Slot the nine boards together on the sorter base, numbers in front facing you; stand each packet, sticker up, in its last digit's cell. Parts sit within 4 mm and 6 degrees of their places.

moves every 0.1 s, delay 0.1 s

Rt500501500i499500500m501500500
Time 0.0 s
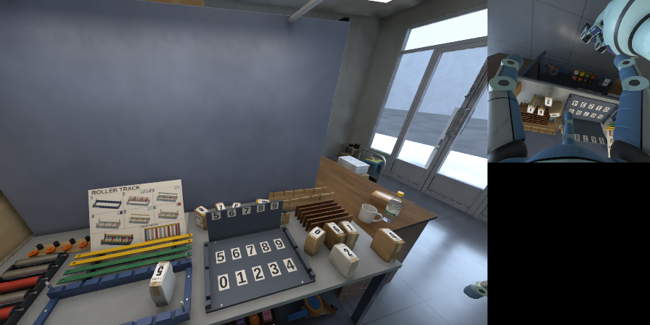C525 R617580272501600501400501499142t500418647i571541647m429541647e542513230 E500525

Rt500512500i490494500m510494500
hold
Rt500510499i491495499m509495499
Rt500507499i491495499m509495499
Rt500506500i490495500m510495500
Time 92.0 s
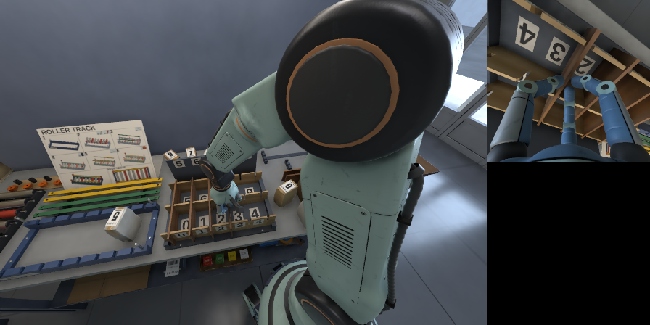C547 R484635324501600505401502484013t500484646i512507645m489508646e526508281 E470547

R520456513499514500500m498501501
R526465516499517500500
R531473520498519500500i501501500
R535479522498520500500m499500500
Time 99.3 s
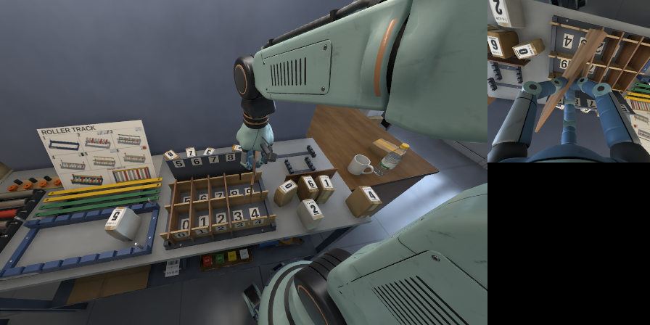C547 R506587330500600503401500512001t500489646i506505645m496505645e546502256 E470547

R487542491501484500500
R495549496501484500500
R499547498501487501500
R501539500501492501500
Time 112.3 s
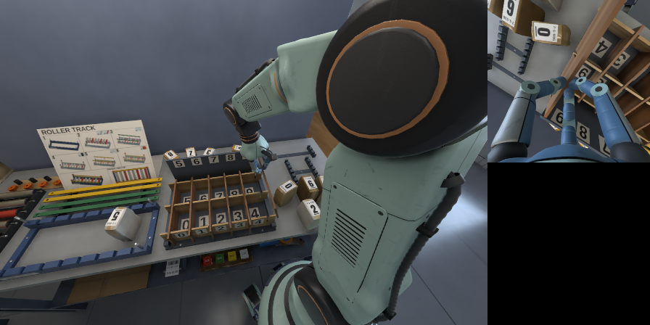C547 R516611348529596502406529483000t500487645i505503646m496503646e532507282 E470547

R500504500
hold
hold
R501508501499500500500
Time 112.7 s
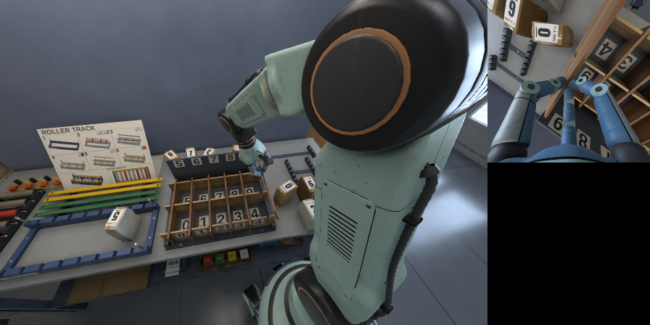C547 R516614348533594503407533483000t500487645i505503646m496503646e530508284 E470547

R501515501
R500516501
R500514500
R500516499
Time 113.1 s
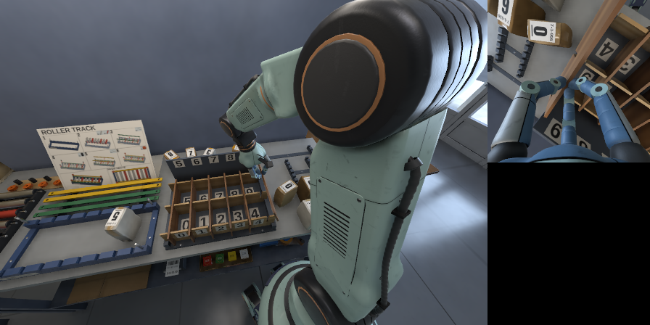C547 R516619349534594502407533483000t500487645i505503646m496503646e529509286 E470547

R500519499
R500524500t500523486
R503531500
R501527501500501501500
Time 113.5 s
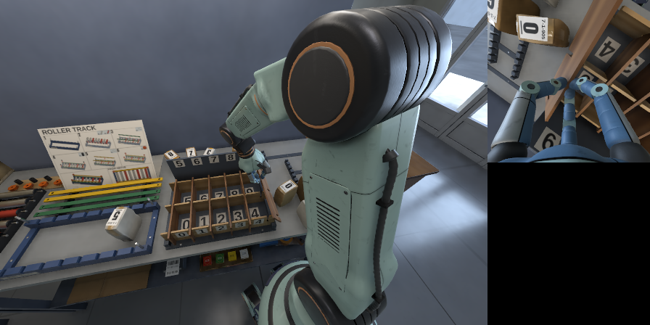C547 R516627349534594502407534483000t500489644i505504646m496504646e527511291 E470547

R500523499m529481473
R500524499t500521488
R501525500499500501500t500518491i474483478m526482477
R502524500t500514495i479485483m521483482
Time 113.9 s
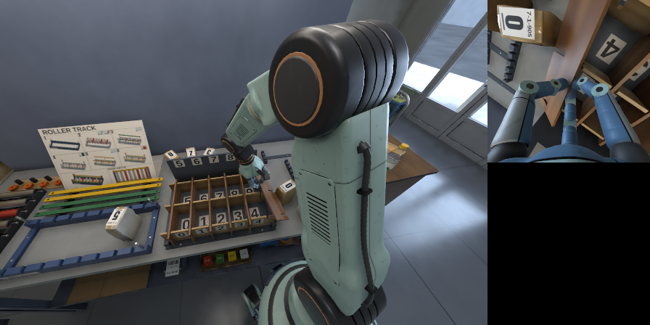C547 R515634349534594503408534483002t500490642i506506646m496507647e524513296 E470547

Rt500510498i483488488m517486487
Rt500507500i488491492m512489491
Rt500505501i493495496m506493495
R503517500i493496496
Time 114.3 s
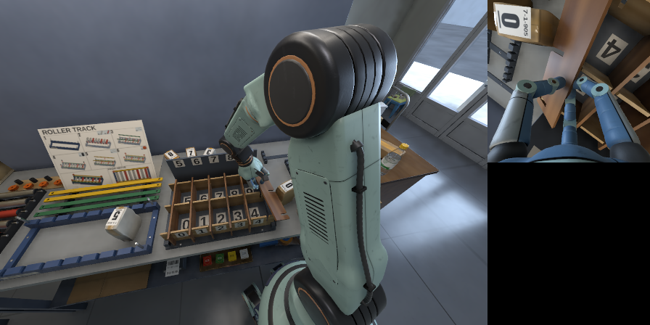C547 R515635349536593503408536483004t500485644i507504646m496506647e523514297 E470547

R502507501m506493496
R499495501500500503500
R499486500
R499478500
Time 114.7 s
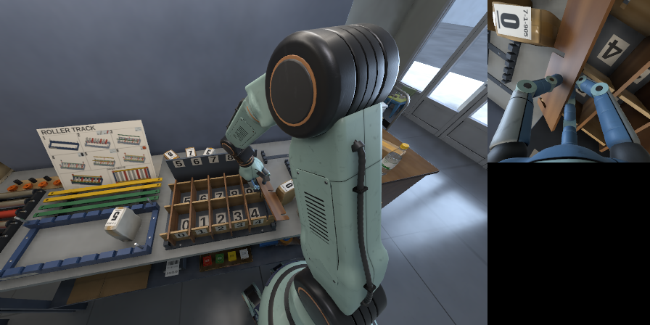C547 R516635349535594503408535483007t500481648i507503646m495505647e524514295 E470547

R499475500
R499474500t500508497i492497496m508495495
R500475501t500509496i491496495m509494494
R499475501i490496494m510493493
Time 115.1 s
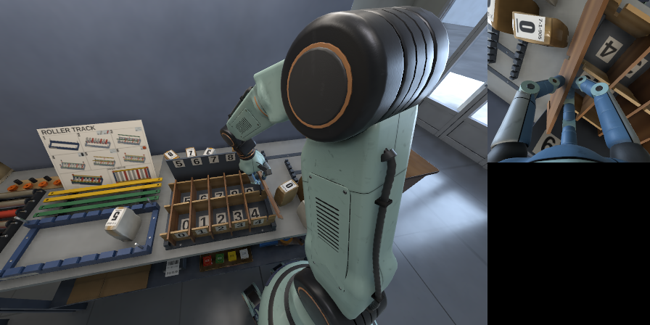C547 R516625348533594503407533483003t500485647i507503646m495504647e527510289 E470547

R499477500t500510495i489495493m511492492
R500480500t500511495i488494492m512492492
R500488500i487494492
Rt500512494i486493491m513491491
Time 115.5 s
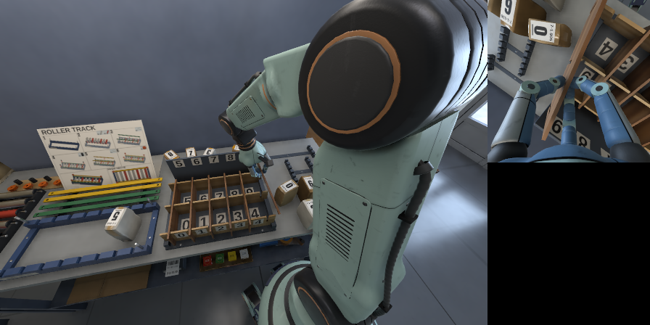C547 R516615349533594503407533483002t500486647i507503646m496504646e530508284 E470547

Rt500513494i485493491m514490490
Rt500514493i484492490m515490489
Ri483492489m516489488
Rt500515492i482491488m517488487
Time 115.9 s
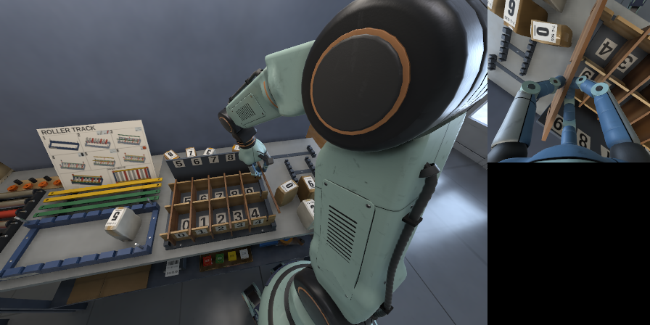C547 R516614349533594503407533483002t500486647i507503646m496504646e530508284 E470547

R500499501497501500500t500516492i481490487m518488486
R500497502491501500500t500516491i480490486m519487485
R500498503487502501500t500517490i479489485m520487484
R499501504486503504500t500518490i478489484m521486483
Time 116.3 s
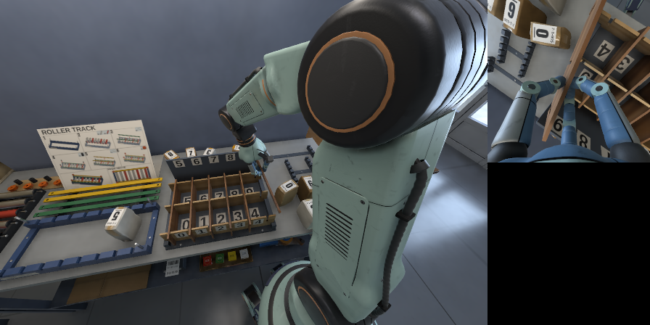C547 R516613349533594497407532481002t500487647i507503646m496504646e530508286 E470547

R499504505486504505500i477488483m522486482
R500506505487505506500t500519489i476488482m522485481
R500508505488505506500t500520488i476487481m523485480
R500508505488505506500t500521488i475487480m524484479
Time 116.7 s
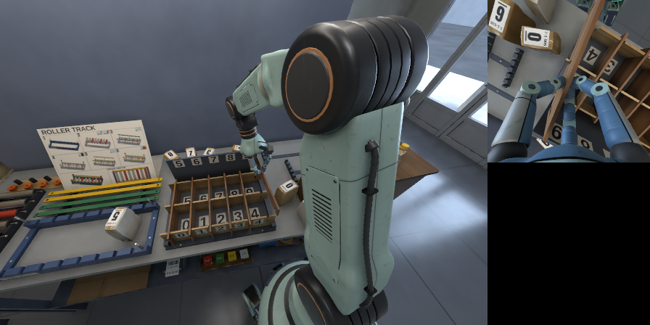C547 R515615350526593476404522481001t500487646i507503646m496504646e528513296 E470547

R500508505490505507500t500521487i474486479m525484478
R500508505492505506500t500522486i473486478
R500507503495503504500t500523486i472485477m526483476
R500504501498501502500i472485476m527482475
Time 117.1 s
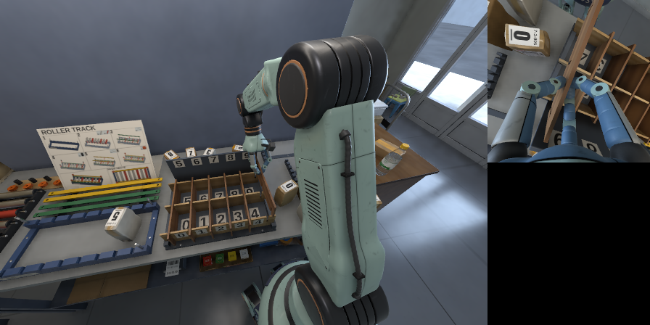C547 R515618352515590460402510486001t500487646i507502646m497504646e528518306 E470547

Rt500524485i471484475m528482474
hold
hold
R501503499498503501500
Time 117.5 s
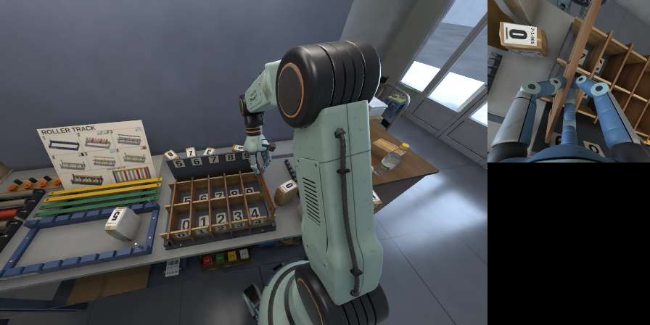C547 R515619352513590458401508486001t500487646i507502646m497504646e528519307 E470547

R502507499497505501500
R502510500
R500511500499501500500
R500510499
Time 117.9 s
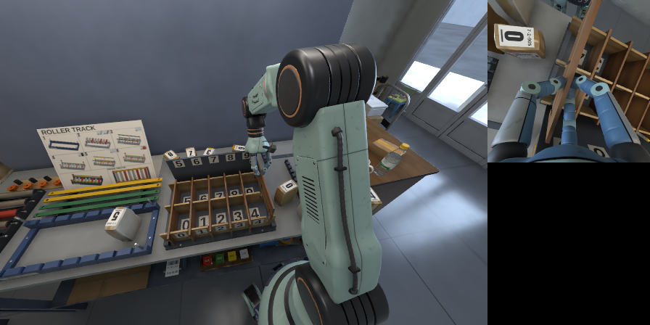C547 R515622352511589455401507491001t500487646i507502646m497504646e528521309 E470547

R500511499
R500512500
R500513500
R500513500
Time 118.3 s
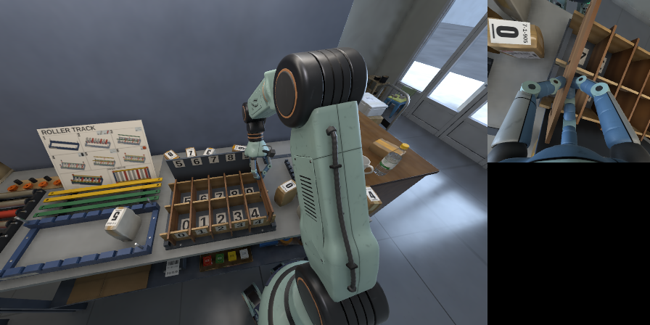C547 R515627352510589455401507491000t500487646i507502646m497504646e527522311 E470547

R500513500
R500508500
hold
hold
